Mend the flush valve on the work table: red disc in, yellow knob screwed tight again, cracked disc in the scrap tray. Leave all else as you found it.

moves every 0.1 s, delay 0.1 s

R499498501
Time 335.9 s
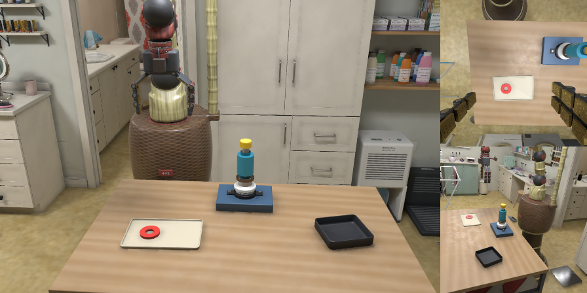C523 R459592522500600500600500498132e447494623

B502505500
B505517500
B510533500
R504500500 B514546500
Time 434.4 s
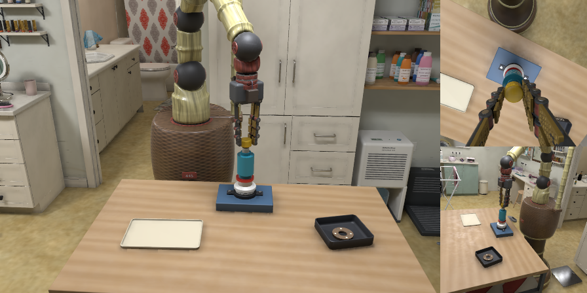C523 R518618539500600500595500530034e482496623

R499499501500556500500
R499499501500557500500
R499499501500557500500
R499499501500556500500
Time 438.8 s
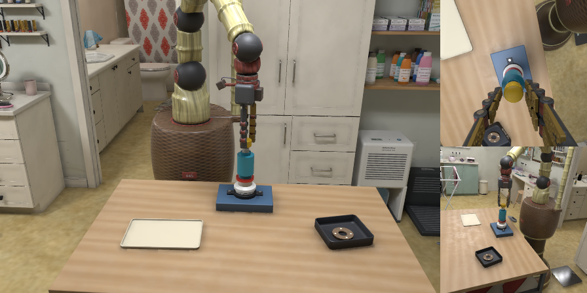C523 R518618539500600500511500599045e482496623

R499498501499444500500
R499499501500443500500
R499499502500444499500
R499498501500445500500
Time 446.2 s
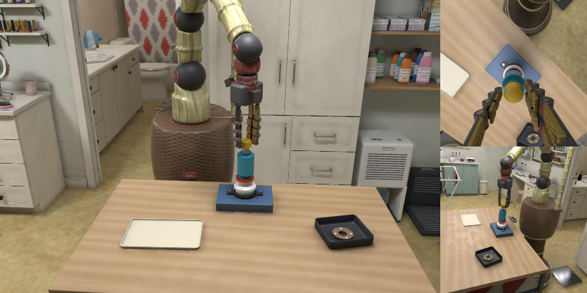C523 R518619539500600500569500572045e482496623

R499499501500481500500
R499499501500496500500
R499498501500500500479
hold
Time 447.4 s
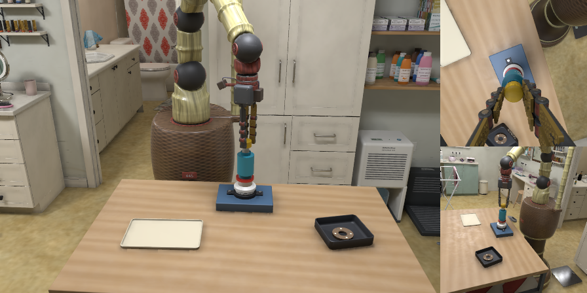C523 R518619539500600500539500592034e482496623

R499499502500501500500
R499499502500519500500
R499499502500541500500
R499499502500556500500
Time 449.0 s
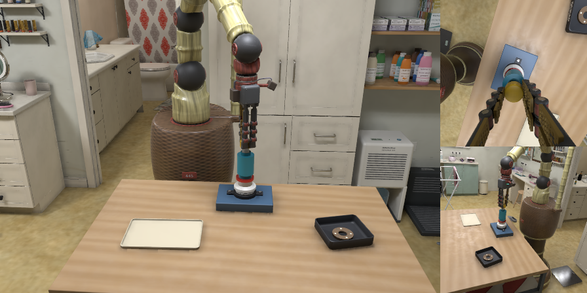C523 R518619539500600499516499401034e482496623

R499499501501533500500
R499499501501530500500
R499499501501529500500
R498499501500521500500
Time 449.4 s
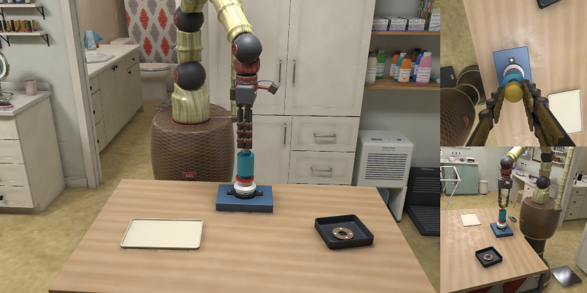C523 R518619539500600500471500404034e482496622

R498499502500511500500
hold
hold
R499499501500501500514
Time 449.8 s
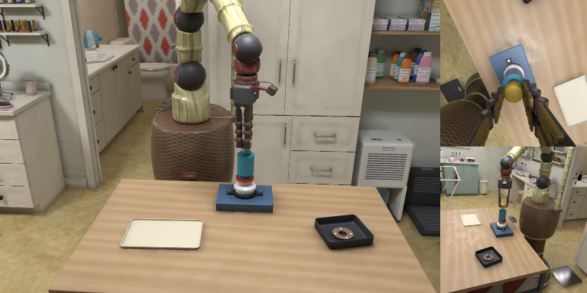C523 R518619539500600500459500409034e482496622

hold
hold
hold
hold
hold
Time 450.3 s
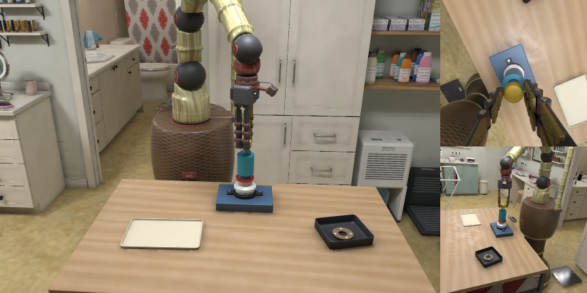C523 R518619539500600500458500409047e482496622

R499497502500501500540
R499489502500500500540
R499478501500500500540
R498465502499500500540
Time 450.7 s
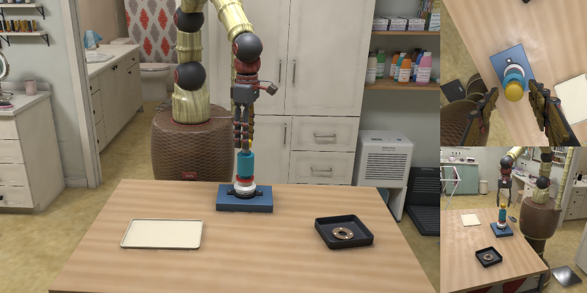C523 R518616539500600500458500409067e482496624

R497457504500500500540
R493454511500500500540
R489457518500500500540
R485462526500500500539
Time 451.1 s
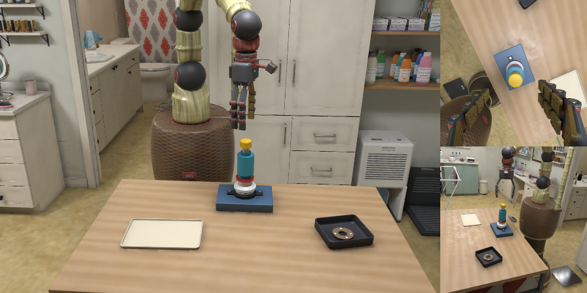C523 R517601542500600500458500409098e479492630

R482467532
R483474529
R487481521
R493490511
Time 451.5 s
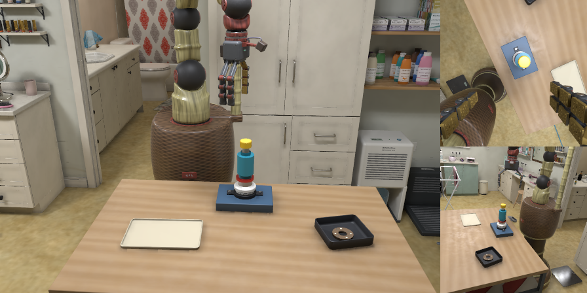C523 R510588554500600499458499409132e472488646

hold
hold
hold
hold
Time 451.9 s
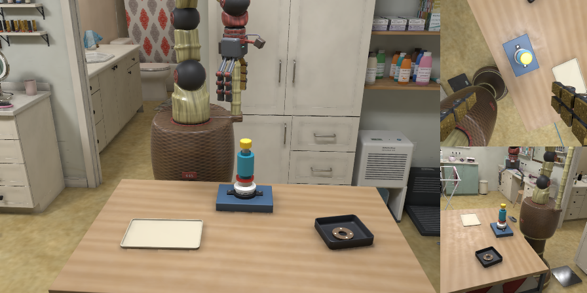C523 R510588554500600500458500409132e472488647

hold
hold
R499498502
R499498502
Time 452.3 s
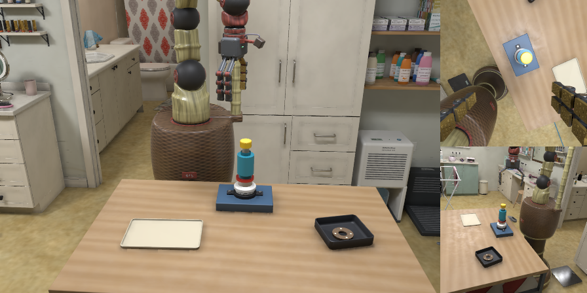C523 R509588554500600500458500409132e472488647

hold
hold
hold
hold
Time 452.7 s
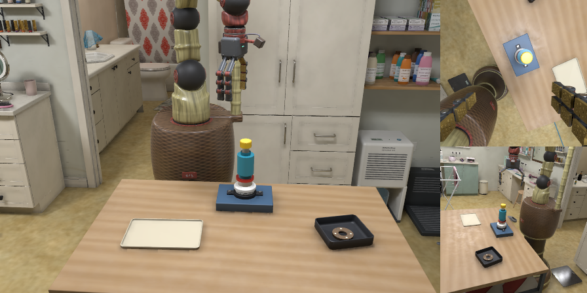C523 R509588555500600500458500409132e471488647

hold
hold
hold
hold
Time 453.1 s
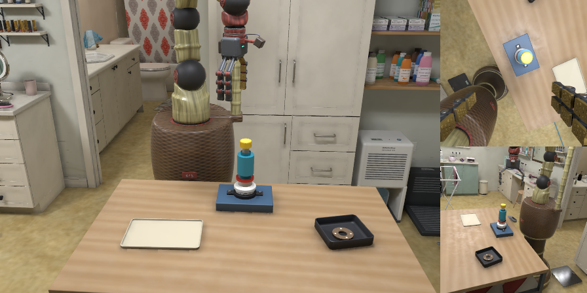C523 R509588555500600500458500409132e471488647

done
